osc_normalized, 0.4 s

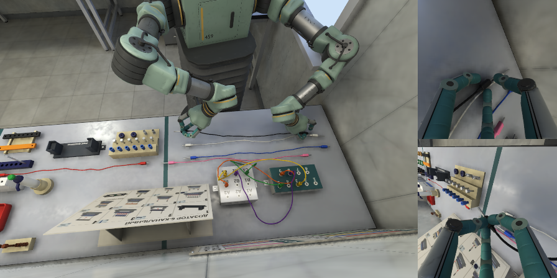R 413 -236 119, -9 -63 -77, 43 67 -60, 3, tips 0 -7 141, 11 3 143, -11 3 143. L 515 302 24, 12 69 -71, 12 70 71, 28, tips 0 22 147, 19 -11 146, -19 -11 147. Base. Camera 802 -242 777, -44 12 -89, 28 96 0

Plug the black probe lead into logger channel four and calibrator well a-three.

[0.000, 0.000, 0.000, 0.000, 0.000, 0.000, 0.83, 0.000, -0.009, 0.013, -0.006, 0.000, 0.000, 0.000, 0.000, 0.000, -0.009, -0.002, -0.054, 0.000, 0.000, 0.000, 0.65, 0.000, -0.018, 0.000, -0.012, 0.012, -0.005, 0.012, 0.011, -0.001, 0.000, 0.000, 0.000]
